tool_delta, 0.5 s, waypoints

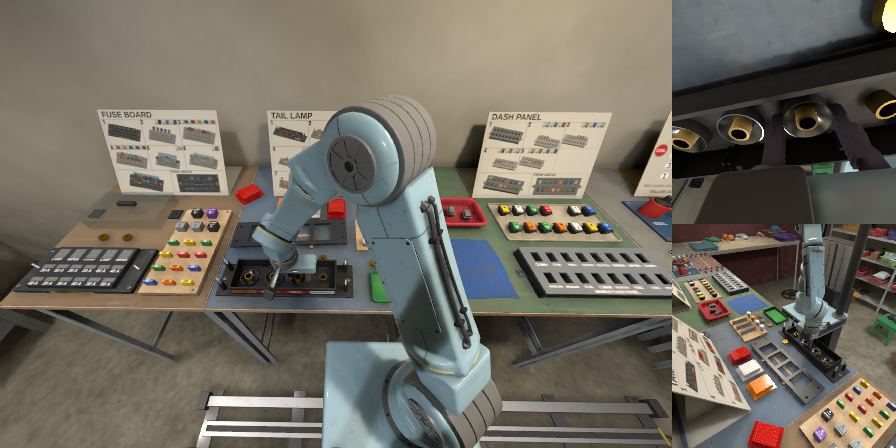R -129 591 316, 1 100 0, 100 -1 -2, 45. Base. Camera 615, 0 76 66, 100 0 0

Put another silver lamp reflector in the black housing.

R500500503500500500515
